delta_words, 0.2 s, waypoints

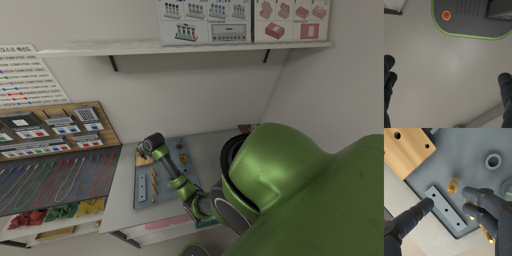R -260 657 469, -7 99 15, 95 11 -29, 36, tips 0 -27 146, 12 26 147, -12 26 147. L -182 874 -216, -9 99 8, 72 12 -68, 126, tips 0 75 145, 12 -74 147, -12 -74 147. Base. Head -47 41. Camera 1616, 0 65 76, 100 0 0

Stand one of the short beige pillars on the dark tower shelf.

R left 4 down 24 near 1 tipaway 0 close 1t500500500i500501500m500500500 L right 1 away 1 tipaway 0 B500501501 E503500
